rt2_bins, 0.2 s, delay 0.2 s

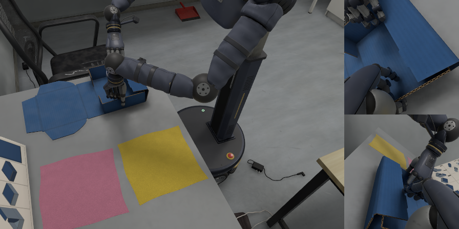R 462 -124 867, 6 31 -95, 17 93 32, 96, tips 15 -12 123, 21 106 124, 4 106 125, -13 107 122, -28 104 102. L 509 84 838, -5 42 -91, -13 90 42, 12, tips 13 -46 122, 15 -102 124, 6 -44 74, -10 -40 66, -22 -39 60. Base. Camera 621 798 1633, -27 -58 -77, -93 36 6

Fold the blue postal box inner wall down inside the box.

0 128 136 128 128 128 129 0 128 128 128 129 127 128 128 128 128 128 128 128 128 128 128 128 128 128 128 128 128 232 128 128 128 128 128 128 128 128 128 128 128 128 128 128 128 128 128 128
